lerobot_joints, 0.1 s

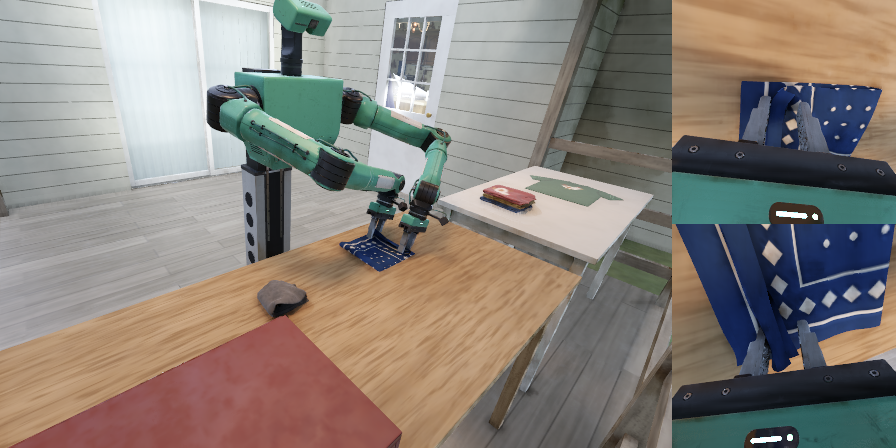R joints 75 -16 -110 83 -99 92 -78, 377 159 823, 1 -33 -94, 1 -94 33, 30. L joints 65 50 -92 107 -102 59 58, 512 176 824, 0 -32 -95, 2 -95 32, 30. Torso joints 681. Base. Camera 1084 -690 1391, -66 61 -44, 65 75 7
{"right_j1.pos": 74.8, "right_j2.pos": -16.0, "right_j3.pos": -110.2, "right_j4.pos": 82.8, "right_j5.pos": -99.4, "right_j6.pos": 91.6, "right_j7.pos": -77.7, "right_grip.pos": 27, "left_j1.pos": 65.1, "left_j2.pos": 49.6, "left_j3.pos": -91.9, "left_j4.pos": 107.2, "left_j5.pos": -101.8, "left_j6.pos": 59.3, "left_j7.pos": 58.0, "left_grip.pos": 27, "t1.pos": 681.2, "forward.pos": 0.0, "left.pos": 0.0, "turn_left.pos": 0.0}

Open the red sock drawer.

{"right_j1.pos": 74.4, "right_j2.pos": -13.1, "right_j3.pos": -108.2, "right_j4.pos": 86.5, "right_j5.pos": -102.5, "right_j6.pos": 85.4, "right_j7.pos": -77.1, "right_grip.pos": 27, "left_j1.pos": 67.9, "left_j2.pos": 48.0, "left_j3.pos": -94.1, "left_j4.pos": 108.1, "left_j5.pos": -106.4, "left_j6.pos": 66.8, "left_j7.pos": 63.1, "left_grip.pos": 27, "t1.pos": 681.2, "forward.pos": 0.0, "left.pos": -0.2, "turn_left.pos": 0.0}
